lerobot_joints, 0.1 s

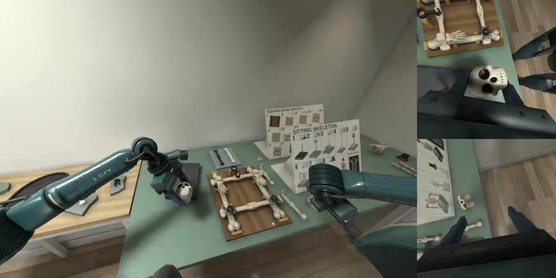R joints 62 93 -85 137 -129 100 139, 260 -464 137, -2 -57 -82, -100 2 1, 92. L joints 65 23 -69 93 -90 82 -51, 426 -16 150, -20 -45 -87, -91 41 0, 64. Torso joints 492. Base. Camera 115 -22 570, 81 -21 -55, -25 -97 0
{"right_j1.pos": 62.4, "right_j2.pos": 93.2, "right_j3.pos": -85.1, "right_j4.pos": 137.2, "right_j5.pos": -128.9, "right_j6.pos": 100.3, "right_j7.pos": 138.6, "right_grip.pos": 84, "left_j1.pos": 65.4, "left_j2.pos": 23.1, "left_j3.pos": -69.1, "left_j4.pos": 92.8, "left_j5.pos": -89.7, "left_j6.pos": 82.0, "left_j7.pos": -50.5, "left_grip.pos": 58, "t1.pos": 491.7, "forward.pos": 0.0, "left.pos": 0.0, "turn_left.pos": 0.0}

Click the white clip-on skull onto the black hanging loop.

{"right_j1.pos": 62.4, "right_j2.pos": 93.3, "right_j3.pos": -85.2, "right_j4.pos": 137.2, "right_j5.pos": -128.9, "right_j6.pos": 100.2, "right_j7.pos": 138.5, "right_grip.pos": 84, "left_j1.pos": 65.5, "left_j2.pos": 23.0, "left_j3.pos": -69.1, "left_j4.pos": 92.7, "left_j5.pos": -89.7, "left_j6.pos": 82.0, "left_j7.pos": -50.4, "left_grip.pos": 49, "t1.pos": 491.7, "forward.pos": 12.0, "left.pos": -28.3, "turn_left.pos": -0.1}
